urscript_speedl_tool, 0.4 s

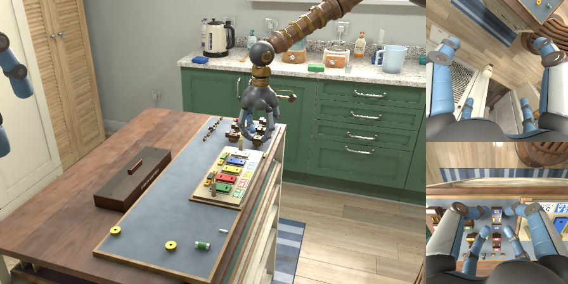R 151 597 1201, 0 100 0, -90 0 -43, 54, tips 0 -36 179, 36 0 179, 0 37 179, -37 0 178. L -296 153 355, 0 100 0, 49 0 87, 195, tips 0 110 179, 110 0 179, 0 -110 179, -110 0 179. Base. Camera 664, -1 46 89, 100 2 0

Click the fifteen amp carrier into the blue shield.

speedl(in_tool([0.001, -0.001, 0.013, 0.00, 0.00, 0.00]), a=5) # right
rq_move(185) # right
set_thumb([0.000, 0.000, 0.000]) # right
set_index([0.000, 0.000, 0.000]) # right
set_middle([0.000, 0.000, 0.000]) # right
set_ring([0.000, 0.000, 0.000]) # right
speedl(in_tool([0.000, 0.000, 0.000, 0.00, 0.00, 0.00]), a=5) # left
rq_move(0) # left
set_thumb([0.000, 0.000, 0.000]) # left
set_index([0.000, 0.000, 0.000]) # left
set_middle([0.000, 0.000, 0.000]) # left
set_ring([0.000, 0.000, 0.000]) # left
set_base([0.000, 0.000, 0.000])
